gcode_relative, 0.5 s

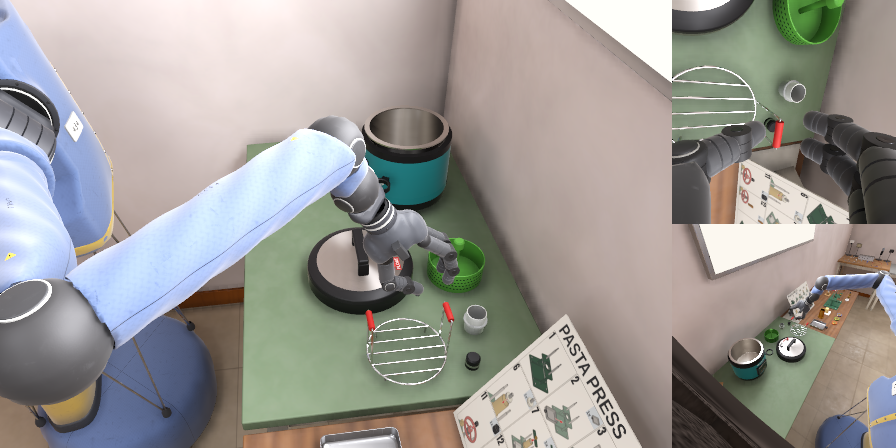R 745 -572 188, 51 -10 -85, 85 -7 52, 36, tips 0 -30 176, 15 29 178, -15 29 179. Base. Camera 393 -1173 916, 21 72 -66, 95 -31 -3

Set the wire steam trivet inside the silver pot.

G91 G1 X0.9 Y-29.7 Z-17.8 A2.7 B-0.6 C-4.3 S36.2
